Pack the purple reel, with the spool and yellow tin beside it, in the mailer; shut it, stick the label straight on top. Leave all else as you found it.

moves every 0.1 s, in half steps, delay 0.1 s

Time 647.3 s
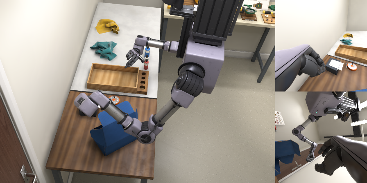C547 R504820599444524421531418452033t515523624i523571625m505571625r489540566l473537559e600809634 L456812510522589540573512433000t515459624i521448625m505451624r488459560l473461555e533809461

B519427549
B519428549
B518430547
B518432545
B517434544
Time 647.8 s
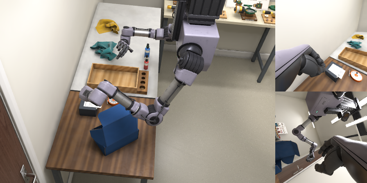C547 R490820620458524413539418458033t515523624i523571625m505571625r489540566l473537559e578809672 L458812524514589543584512447000t515459624i521448625m505451624r488459560l473461555e542809490

B516437542
B515441540
B514445537
B513449534
B512453532
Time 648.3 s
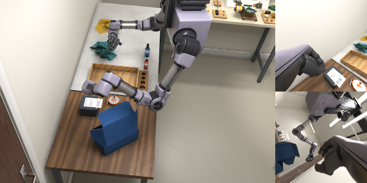C547 R476820636471524407545418464033t515523624i523571625m505571625r489540566l473537559e554809700 L458812536508589545591512460000t515459624i521448625m505451624r488459560l473461555e546809515

B511457529
B509462526
B507468521
B506473518
B505478514
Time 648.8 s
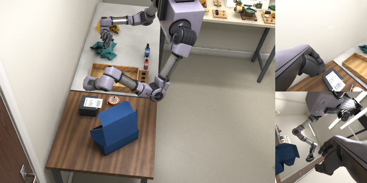C547 R465820645480524405548418469033t515523624i523571625m505571625r489540566l473537559e536809717 L457812543504589545594512468000t515459624i521448625m505451624r488459560l473461555e547809532

B504484511
B502490507
hold
hold
hold
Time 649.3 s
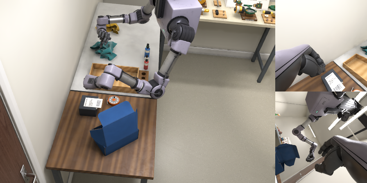C547 R462820647483524405549418470033t515523624i523571625m505571625r489540566l473537559e530809722 L457812546503589545595512471000t515459624i521448625m505451624r488459560l473461555e547809538

hold
hold
L499508498500490496500
L499518496502480489500
L500528494503470484500
